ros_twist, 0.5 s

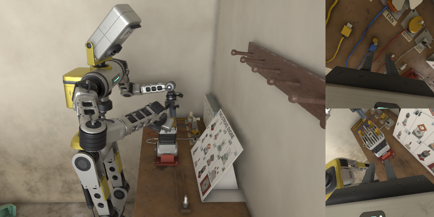R 353 -102 262, 1 70 -72, 95 -22 -21, 28. L 342 412 88, 11 -13 -99, 57 -81 17, 32. Base. Camera 522 -1214 830, -14 91 -38, 99 15 1

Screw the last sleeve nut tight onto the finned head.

right_twist: {linear: {x: -0.005, y: -0.052, z: -0.021}, angular: {x: 0.18, y: -0.39, z: 0.36}}
right_gripper: {position: 0.028}
left_twist: {linear: {x: 0.026, y: 0.042, z: -0.021}, angular: {x: 0.16, y: 0.23, z: 0.97}}
left_gripper: {position: 0.032}
cmd_vel: {linear: {x: 0.000, y: 0.000}, angular: {z: 0.000}}
